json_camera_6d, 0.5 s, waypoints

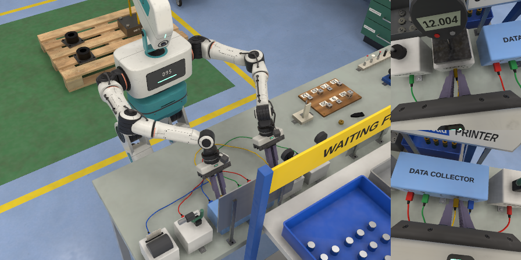R 104 265 1644, 24 89 39, -85 39 -37, 17. L 336 161 1744, 24 89 38, -85 38 -36, 11. Base. Camera 1412, -1 -70 -71
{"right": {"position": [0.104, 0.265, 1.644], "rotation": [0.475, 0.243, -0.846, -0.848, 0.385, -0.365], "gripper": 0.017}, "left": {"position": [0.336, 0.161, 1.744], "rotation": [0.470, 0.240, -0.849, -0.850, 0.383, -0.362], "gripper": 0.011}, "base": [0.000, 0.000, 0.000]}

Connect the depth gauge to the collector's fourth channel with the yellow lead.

{"right": {"position": [0.103, 0.264, 1.644], "rotation": [0.475, 0.251, -0.844, -0.848, 0.389, -0.361], "gripper": 0.034}, "left": {"position": [0.335, 0.159, 1.746], "rotation": [0.481, 0.248, -0.841, -0.845, 0.387, -0.369], "gripper": 0.030}, "base": [0.000, 0.000, 0.000]}
